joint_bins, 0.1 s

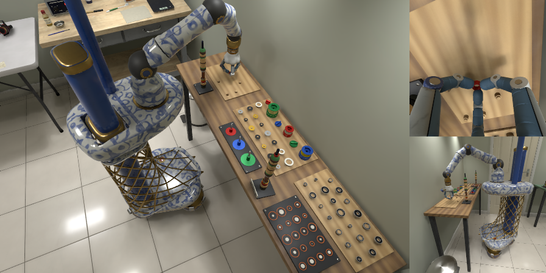R joints 16 60 28 87 -36 42 92, 579 25 817, -1 0 -100, 43 -90 -1, 12, tips 0 -16 131, 11 7 131, -11 7 131. Torso joints 588. Base. Camera -251 -774 1760, 37 46 -81, 77 -63 -1

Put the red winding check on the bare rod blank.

132 118 134 136 128 132 131 0 128 128 128 128 128 128 128 128 128 128 128 128 128
